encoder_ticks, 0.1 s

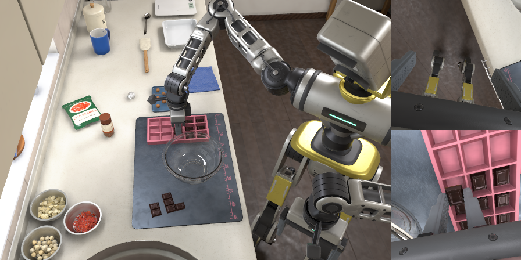R joints 52 120 -76 123 -85 64 -125, 209 -491 52, 0 1 -100, -78 -62 0, 23. L joints 109 20 -91 83 -73 97 -116, 463 55 228, 0 0 -100, 0 -100 0, 110. Torso joints 399. Base. Camera 913 60 1011, -56 -38 -73, -56 83 0
2640,3412,1180,3444,1085,2771,628,23,3288,2273,1008,2994,1220,3152,731,110,399,0,0,2048

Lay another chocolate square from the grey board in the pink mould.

2633,3403,1167,3440,1074,2754,632,20,3288,2273,1008,2994,1220,3152,731,110,399,0,0,2048
